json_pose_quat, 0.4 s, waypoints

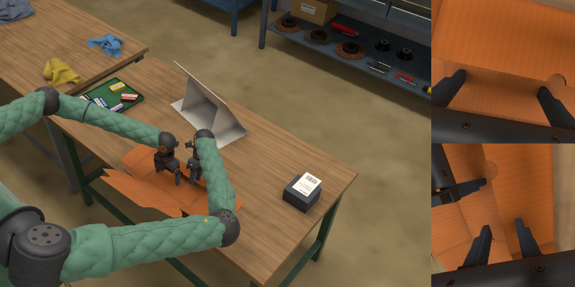R 808 -92 829, -32 1 -95, 95 1 -32, 36. L 770 36 795, -5 0 -100, -1 -100 0, 110. Base. Camera -77 -874 2251, 56 42 -71, 61 -79 1
{"right": {"position": [0.808, -0.092, 0.829], "rotation": [0.117, -0.696, -0.699, 0.112], "gripper": 0.036}, "left": {"position": [0.770, 0.036, 0.795], "rotation": [0.002, -1.000, 0.006, 0.023], "gripper": 0.110}, "base": [0.000, 0.000, 0.000]}

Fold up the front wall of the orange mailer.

{"right": {"position": [0.812, -0.093, 0.834], "rotation": [0.123, -0.695, -0.698, 0.121]}, "left": {"position": [0.770, 0.037, 0.787], "rotation": [0.014, -1.000, 0.003, 0.026]}}
